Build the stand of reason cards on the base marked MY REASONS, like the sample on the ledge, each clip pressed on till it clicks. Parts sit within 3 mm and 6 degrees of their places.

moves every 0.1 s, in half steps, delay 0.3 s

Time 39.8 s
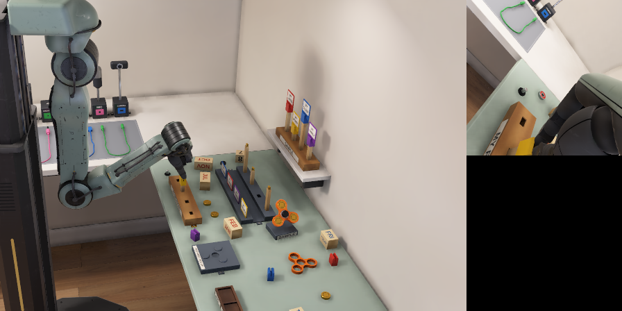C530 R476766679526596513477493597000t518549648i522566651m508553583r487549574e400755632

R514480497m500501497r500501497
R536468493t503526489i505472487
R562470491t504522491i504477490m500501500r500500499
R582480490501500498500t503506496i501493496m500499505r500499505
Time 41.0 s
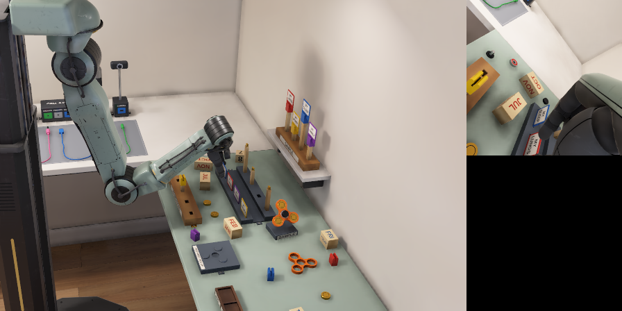C530 R509757674525596512478493597013t519534649i521579650m508552589r487548579e436751634

R579490457
R572494457499502497500
R559502465
R543514478
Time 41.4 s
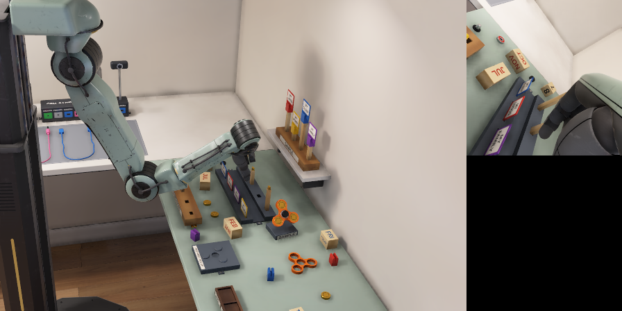C530 R529754666527595514478492597015t520532648i521580650m508553590r487548579e451745632

R524518492
R508510498
hold
R498500499501500498500
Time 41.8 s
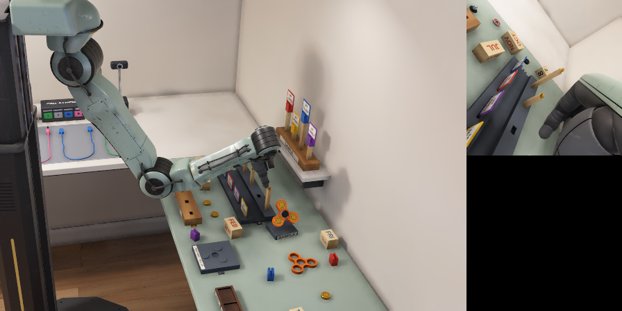C530 R542755659528595514479492597015t520532648i521580650m508553590r487548579e461739629

hold
hold
R507518504
R512538508t500501500i500499500
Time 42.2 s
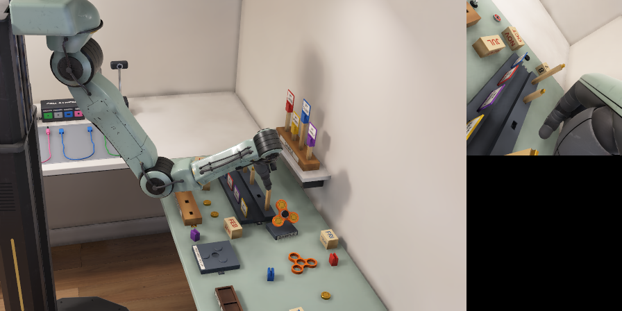C530 R543756659528595514479492597015t520532648i521580650m508553590r487548579e461739628

R512542508t500504500i500496500
R509536504
R508526503t500504500i500496500
R505518503t500503500i501496500
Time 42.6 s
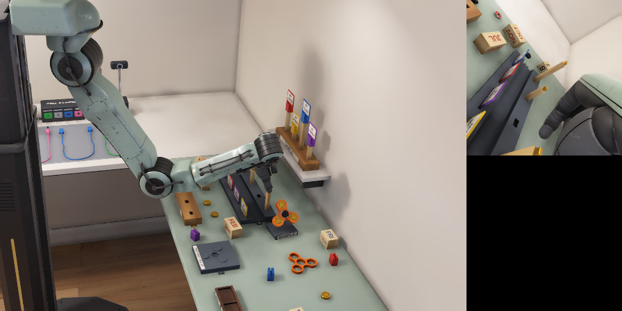C530 R545760659528595514479492597015t520532648i521580650m508553590r487548579e461740629

Rt500503500i501496500
Rt499503500i500496500
R500500500t500503500i500496500
Rt500503500i500496500
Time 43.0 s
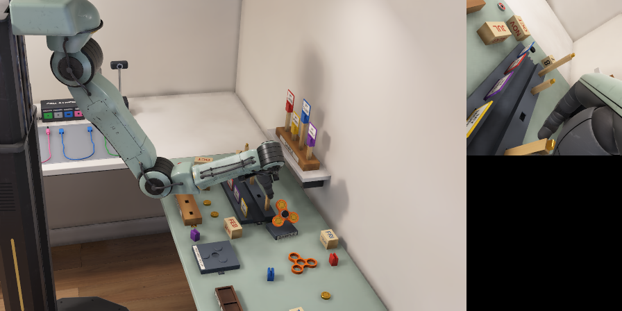C530 R546767660528595514479492597008t520537648i521576650m508552589r487548579e460740629

R500498500t501500500i500499500
R500490500t501507498i501492498m500500498r500500499
R500480500t501515495i502485494m500500496r500500496
R500472500t502521493i504480492
